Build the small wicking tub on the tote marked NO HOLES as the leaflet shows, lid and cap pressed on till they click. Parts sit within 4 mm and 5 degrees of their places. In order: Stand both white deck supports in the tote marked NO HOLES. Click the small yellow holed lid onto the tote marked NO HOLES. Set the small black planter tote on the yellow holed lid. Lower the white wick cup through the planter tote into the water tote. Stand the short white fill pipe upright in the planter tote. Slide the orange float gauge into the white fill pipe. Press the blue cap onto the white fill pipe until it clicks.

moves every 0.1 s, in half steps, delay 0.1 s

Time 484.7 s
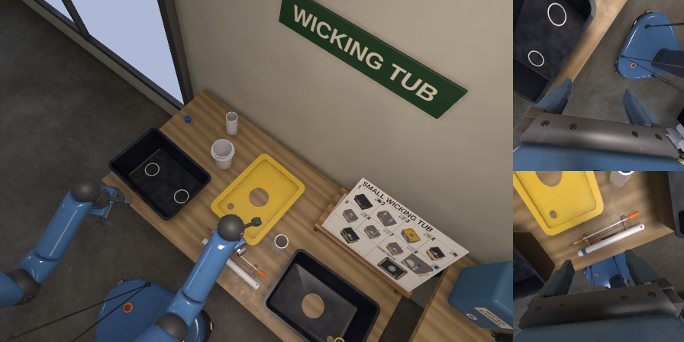C566 R494770301500600502560502420094e455730233 L390769326501600501478501402094e348734261

hold
B501501497
B505502489
B511504479
B517505468
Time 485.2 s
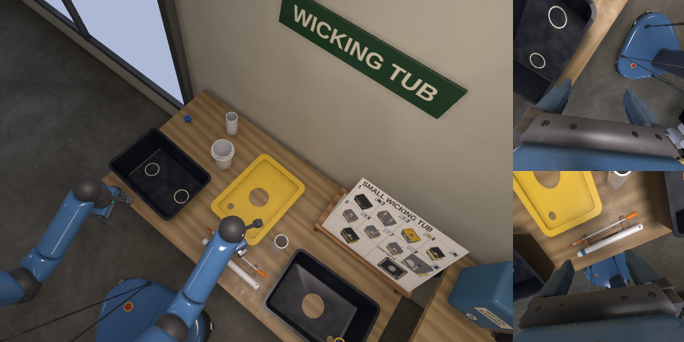C566 R497770299501600502557502418094e455730233 L393769328502600501475501403094e350734265

B522507459
B526508450
B529509443
B532510438
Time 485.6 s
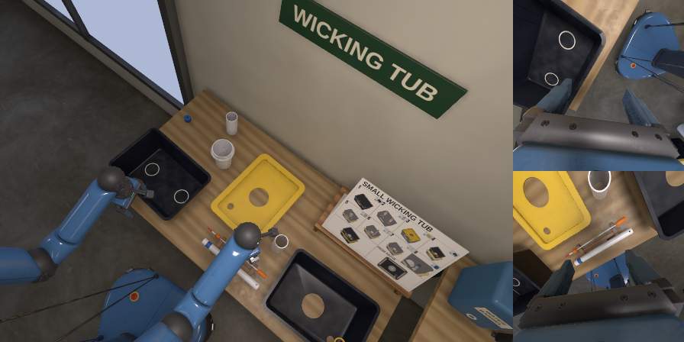C566 R512770292501600502542501409094e459730233 L415769338502600500459501409094e360734281

B534511434
B535511430
B536510429
B536510430
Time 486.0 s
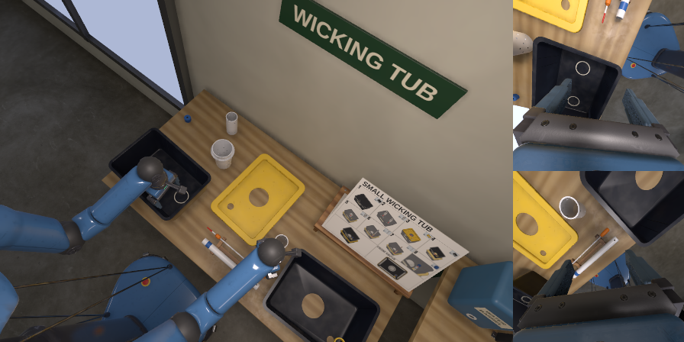C566 R529770279501600502522502402094e465730233 L444769345502600500440501420094e377734300

B535510433
B532510436
B529509442
B526508449
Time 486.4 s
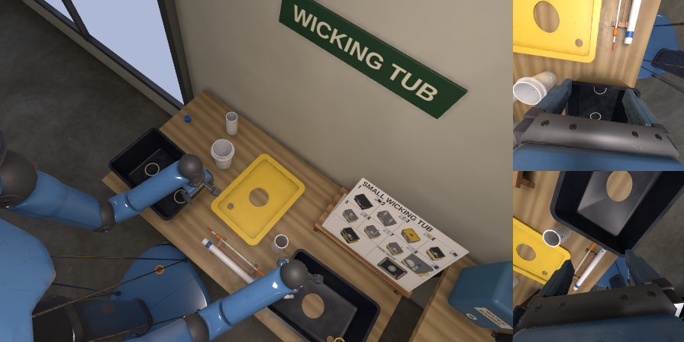C566 R541770266501600502505502400094e470730231 L468769346501600500427501431094e397734315

B522507457
B517506465
B512505475
B507503486
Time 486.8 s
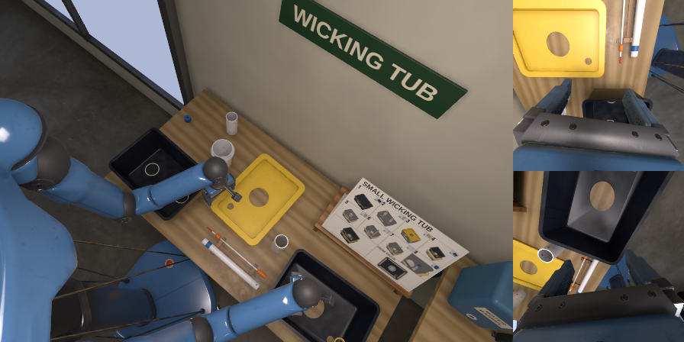C566 R547770257501600501494502400094e472730230 L484769344501600500420501440094e409734321

hold
hold
R495498504502508499492 L498504510502504499492 B500500500
R497498512504518500500 L502510523505508498500
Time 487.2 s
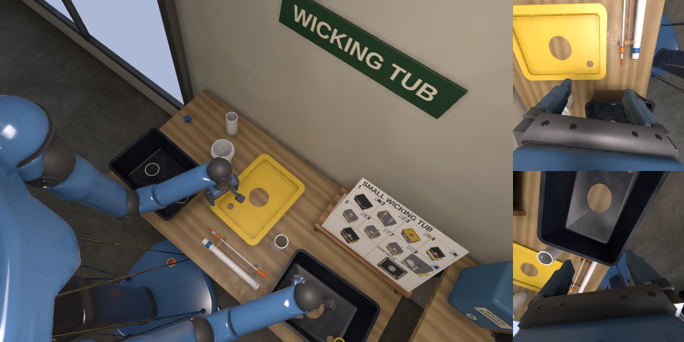C566 R546770257502600502490502400094e472730230 L484770344502600500419501441094e410734322

R500498520505524502500 L506516534507510495500
R500498524507528501500 L505518541507512495500
R496500526508532503500 L505518550509516496500
R493498525508536503500 L503516557511518495500
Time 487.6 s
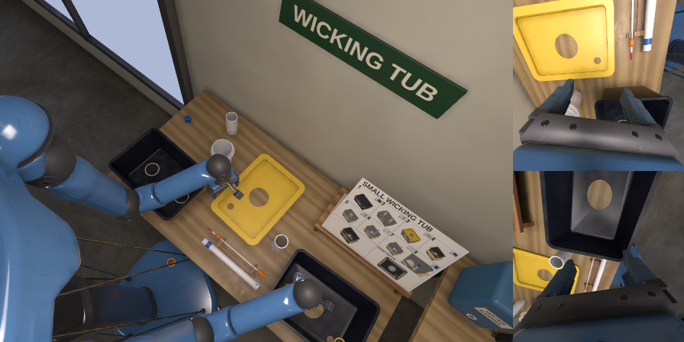C566 R546770261501600507469507405086e472730231 L486774353505600505414507450086e410734322

R494496527509536500500 L501512563511520495500
R494498527509534500500 L502510565512520497500
R497498528508534503500 L503506566511520500500
R497498528508536503500 L501502567511520500500
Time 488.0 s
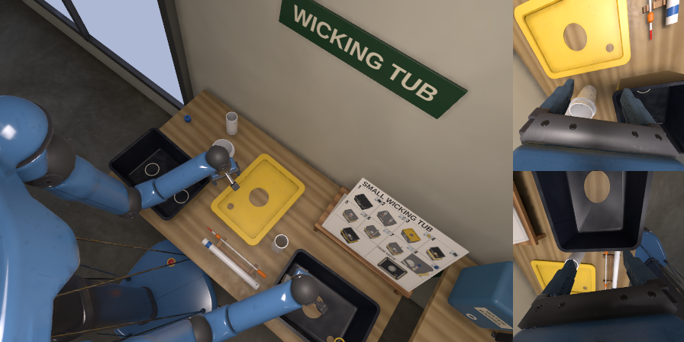C566 R545769268503599513442512420086e472730231 L486776370509599513407513467086e412733325

R497498528510536502500 L501496567512520501500
R495498528510536502500 L499492568512520501500
R495496528508536503500 L498490566510520502500
R495496528508534503500 L498490566511522504500
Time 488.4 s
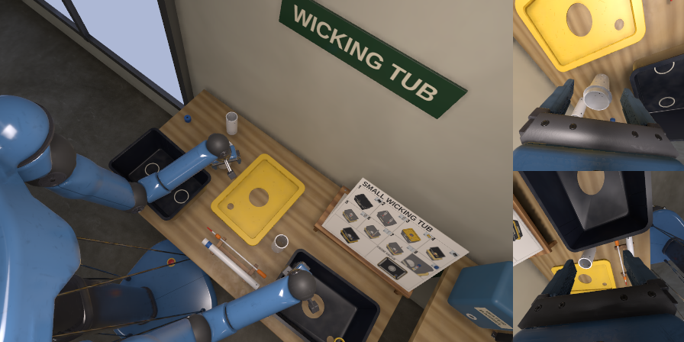C566 R544769275505598519422515440086e471730232 L486775385510598519402513483086e415732329

R496496530510534502500 L499490568512522501500
R496498530510536502500 L499490568512520501500
R494496531509536505500 L499488568512520501500
R495496533509534505500 L499488568510520502500
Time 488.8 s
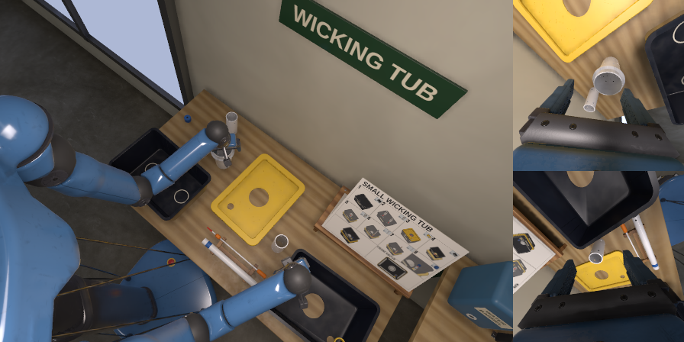C566 R543768282508597524408516464086e469731233 L486772400512596525401512500086e418731334

R495496533511534504500 L499490568510520502500
R493496534511536504500 L499490568512522501500
R496494535511534504500 L498488566512522501500
R496494535511534504500 L498488566511520500500
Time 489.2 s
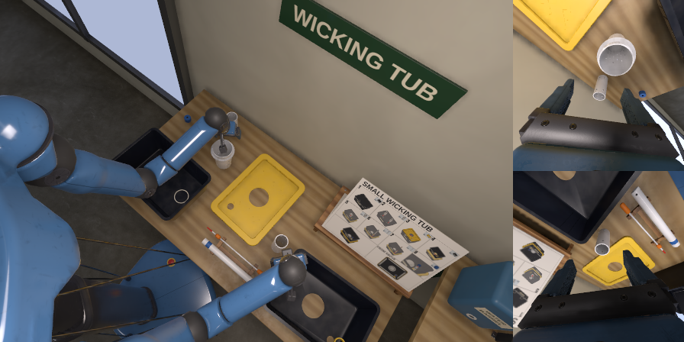C566 R542767289512595528402515491086e468731234 L486770415516594530402510518086e421729340

R495496533511534504500 L498490566509520500500
R495496528511534504500 L498492564510520502500
R497496528511534504500 L499490562512520501500
R498496525511536504500 L499490562512520501500
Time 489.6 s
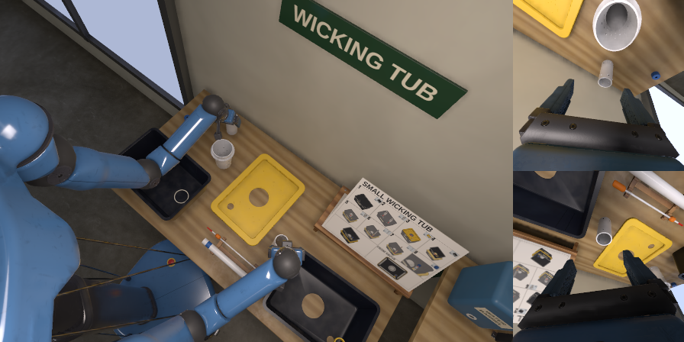C566 R541766295516593531402512516086e467731234 L486769428519592534405508532086e423726347

R497496523509536505500 L498490560510520502500
R497496523511534504500 L500490559510520502500
R497498523511534504500 L500492555510520502500
R496498521511534504500 L497494547509516500500
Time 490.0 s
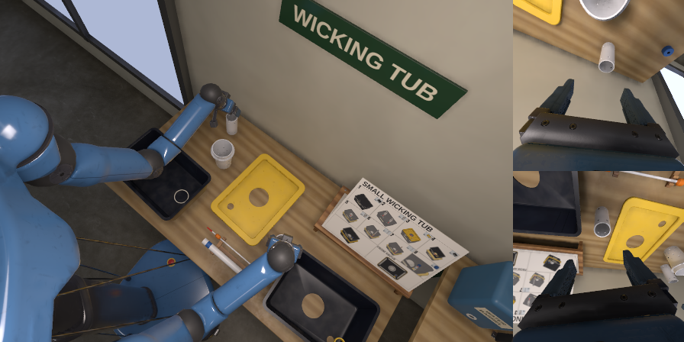C566 R541766300522592533410506542086e465731235 L486767441523590537412503547086e425723355

R496498517511530504500 L497494538507514501500
R497498512508524503500 L499494533505512502500
R498500510506520504500 L500494524504508500500
R500500509505516502500 L500496520504506500500
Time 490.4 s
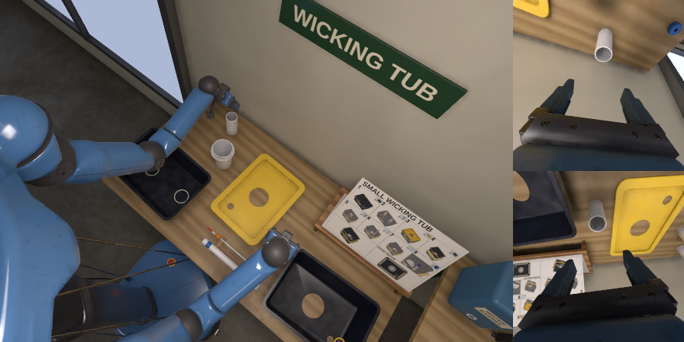C566 R540766304527590534421500561086e464732235 L485766449526588539416500555086e426720359

R500500504503508501500 L500498511503504501500
L499498503
hold
R500498500
hold
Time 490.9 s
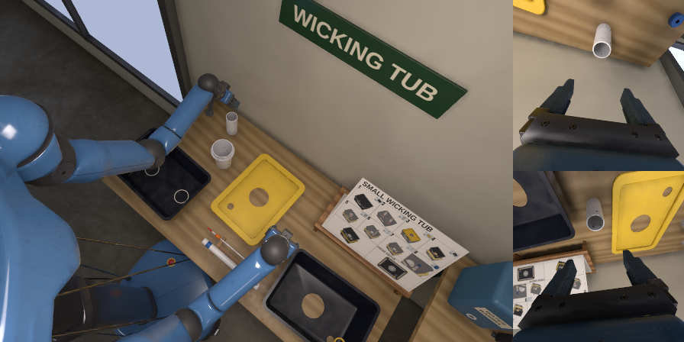C566 R540766304527590534422500562086e464732235 L485765450526588540417500556086e426720360

hold
R500504500 L500504500
R500514500e500514500 L500514500e500512500
R499526498e500530500 L500526500e500528500
R499538498e500540500 L500538500e500540500
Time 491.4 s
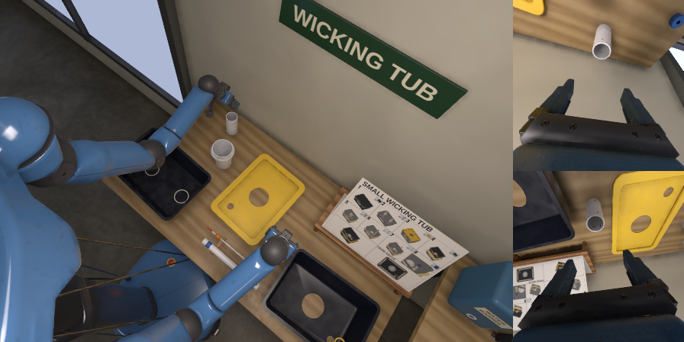C566 R540770304527590534422500562086e464735235 L485770450526588540417500556086e426723360

R500546500e499542498 L500546500e500542500
R500550500e497542499 L500550500e500542500
R500544500e500540500 L500544500e500540500
R500538500e500540500 L500538500e500540500
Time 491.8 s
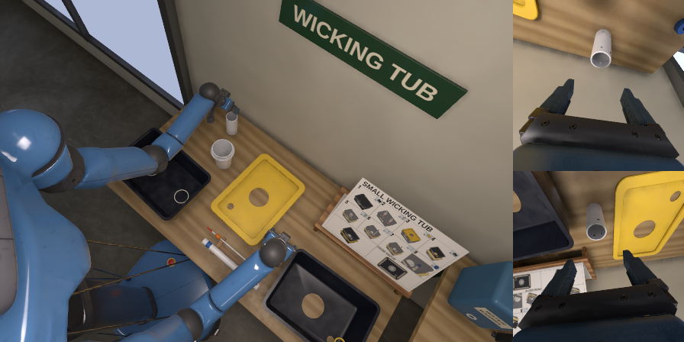C566 R540781304527590534422500562086e463744235 L485781450526588540417500556086e426732360

R500540500e500540500 L499540498e500540500
R500540500e500540500 L499540498e500540500
R498538501e500540500 L500538500e500540500
R500536500e500540500 L500536500e500540500
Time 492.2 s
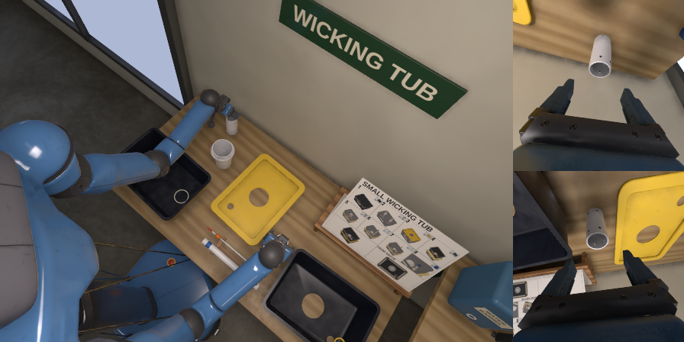C566 R540789304527590534422500562086e463753235 L485789450526588540417500556086e426741360

R500538500e500540500 L500536500e500540500
R500538500e500540500 L500538500e500540500
R499534498e500540500 L500534500e500540500
R499522498e501534502 L500522500e500534500
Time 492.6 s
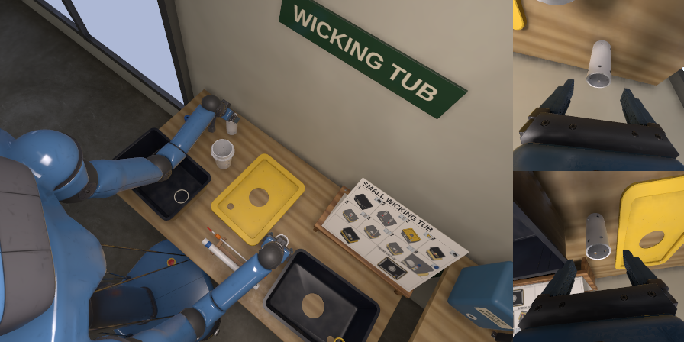C566 R540798304527590534422500562086e464762235 L485798450526588540417500556086e426750360

hold
hold
hold
hold
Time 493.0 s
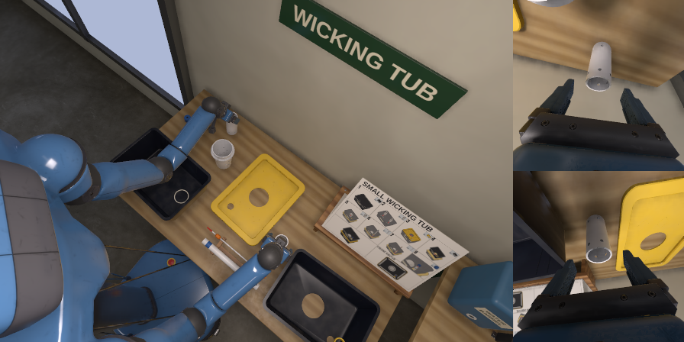C566 R540798304527590534422500562086e464764235 L485798450526588540417500556086e426752360

hold
R505516507 L505518507
R510534513 L508534514
R512544517 L513542519
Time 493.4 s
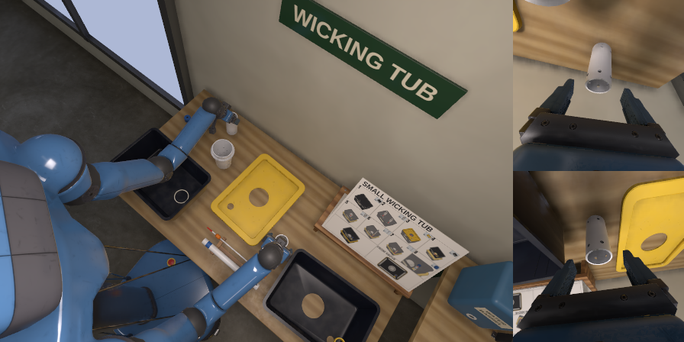C566 R541801306527590534422500562086e464763236 L486801451526588540417500556086e427751361

R513548519 L513546520
R511540515 L512540517
R509530511 L508530514
R504516505 L503514507
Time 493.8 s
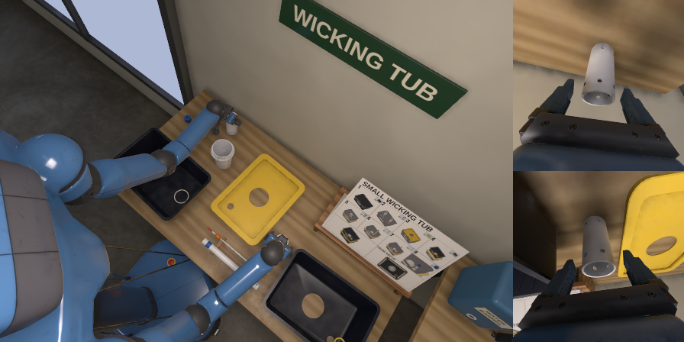C566 R544811309527590534422500562086e466763238 L489811456526588539417500556086e430746366

hold
hold
R500498500500500500460 L499498498500500500460
R500500500500500500460 L500500500500500500460
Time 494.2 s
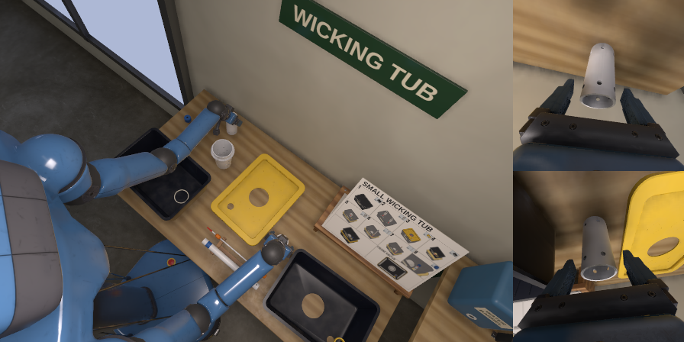C566 R544811309527590534422500562086e467763238 L489811456526588540417500556086e430746366

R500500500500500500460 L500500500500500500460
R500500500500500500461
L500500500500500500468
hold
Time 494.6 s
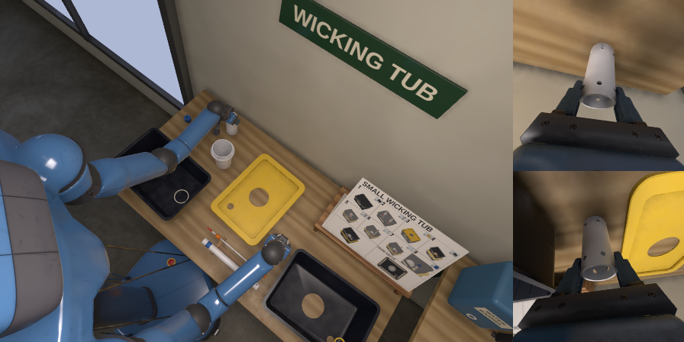C566 R544811309527590534422500562056e467763238 L489811456526588540417500556055e430746366

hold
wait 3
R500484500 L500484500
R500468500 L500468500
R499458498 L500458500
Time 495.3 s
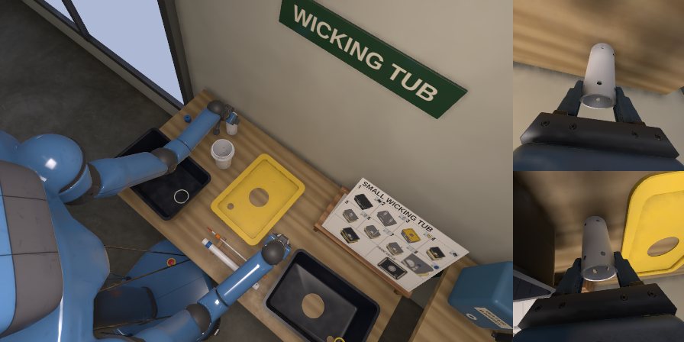C566 R544808309527590534422500562055e467763238 L489808456526588540417500556055e430747366

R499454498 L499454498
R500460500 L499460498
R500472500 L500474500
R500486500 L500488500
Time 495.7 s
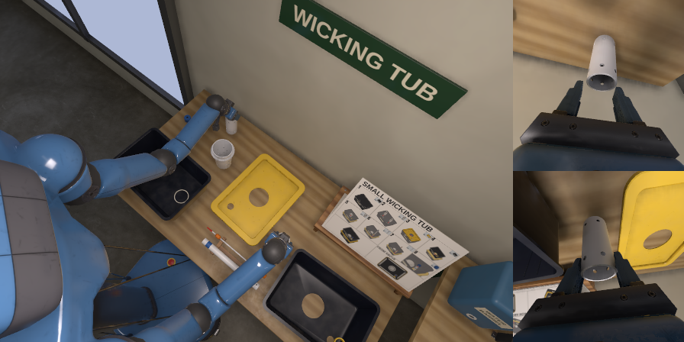C566 R544800309527590534422500562055e468762239 L489800456526588540417500556045e430747365

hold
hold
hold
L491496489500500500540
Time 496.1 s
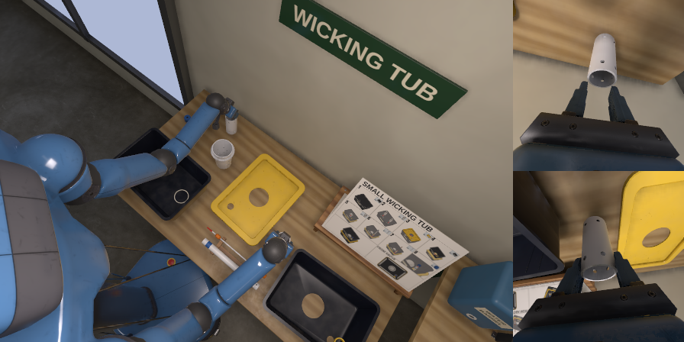C566 R544799309527590534422500562055e468762239 L489799455526588540417500556040e430747365

L480492478500498500540
L479494477500498500540
L483496481500498500540
L491498489500498500529
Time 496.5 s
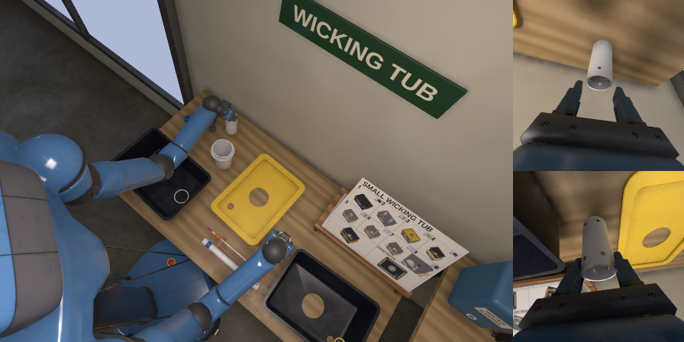C566 R544799309527590534422500562055e468762239 L485798451526588540416500555078e427751361

hold
L500500500
hold
hold
